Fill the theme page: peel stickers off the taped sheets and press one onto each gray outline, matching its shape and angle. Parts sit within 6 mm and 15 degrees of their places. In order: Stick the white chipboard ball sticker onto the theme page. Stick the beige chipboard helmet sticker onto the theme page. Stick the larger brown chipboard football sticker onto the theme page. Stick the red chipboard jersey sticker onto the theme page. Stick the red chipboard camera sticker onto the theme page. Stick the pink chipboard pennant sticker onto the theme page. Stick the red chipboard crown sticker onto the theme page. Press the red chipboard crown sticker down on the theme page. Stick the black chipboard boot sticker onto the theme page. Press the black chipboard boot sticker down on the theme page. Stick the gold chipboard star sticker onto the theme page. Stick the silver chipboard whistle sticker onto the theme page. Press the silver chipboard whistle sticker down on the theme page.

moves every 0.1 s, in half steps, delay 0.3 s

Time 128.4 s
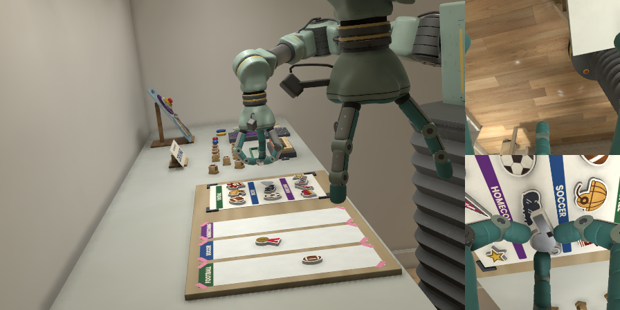C513 R510585606500600499421500562025t500479632i518510632m482510632e561514651 L538548421500600500468500595142t500582647i571459647m429459647e605496398

R508520523
R505516508
hold
hold
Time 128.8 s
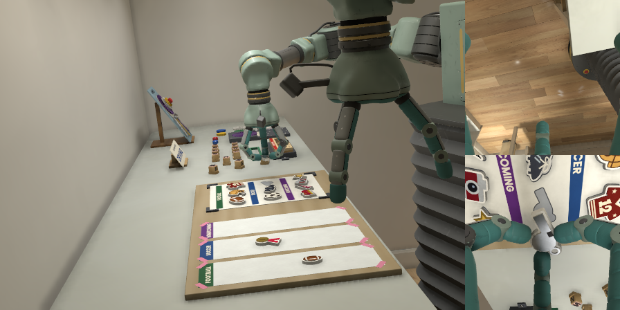C513 R513587620500600500415501553025t500479632i518510632m482510632e571518657 L538548421500600500468500595142t500582647i571459647m429459647e605496398

hold
hold
hold
R502498498
R501496494
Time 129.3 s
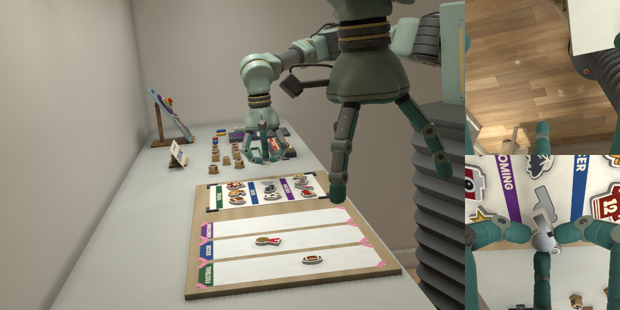C513 R513589620501600500415500553025t500479632i518510632m482510632e572519657 L538548421500600500468500595142t500582647i571459647m429459647e605496398

hold
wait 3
R502518498500498502500
R502538498500496502500
R502556498500494500500
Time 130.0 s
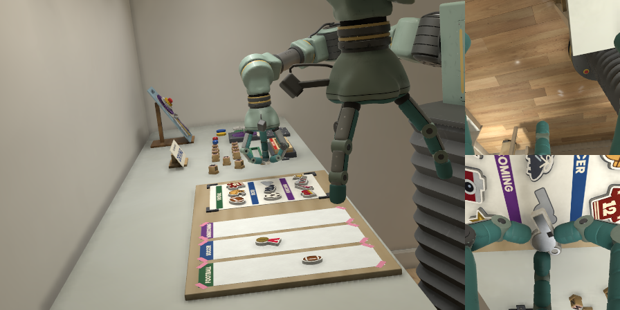C513 R513589620501600500415500553025t500479632i518510632m482510632e572519657 L538548421500600500468500595142t500582647i571459647m429459647e605496398

R500560500500494500500
R502554500
R502544500
R504530498
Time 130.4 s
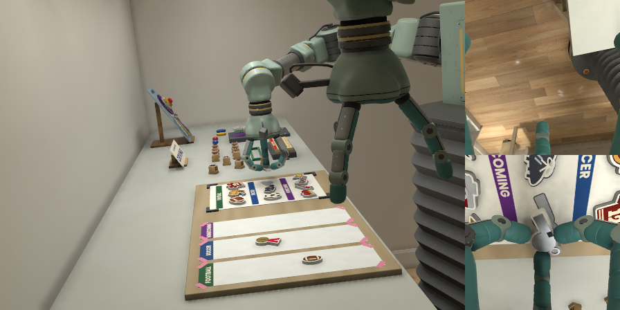C513 R513595620500600500414500551025t500479632i518510632m482510632e571519657 L538548421500600500468500595142t500582647i571459647m429459647e605496398

R502518500
R502508500
R502502500
hold
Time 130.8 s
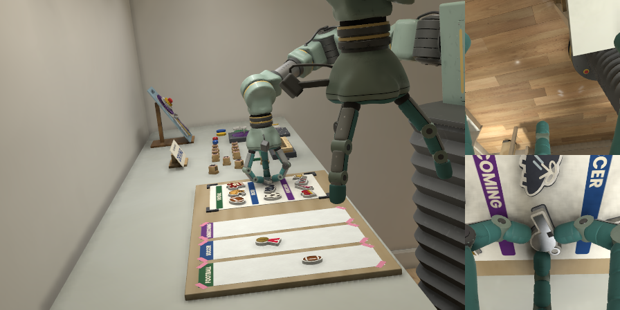C513 R513603620501600500414500550025t500479632i518510632m482510632e569520656 L538548421500600500468500595142t500582647i571459647m429459647e605496398

hold
Rt500502499i496499499m504499498
Rt500501500i499499500m501500500
Rt500499500i501500500m499500500
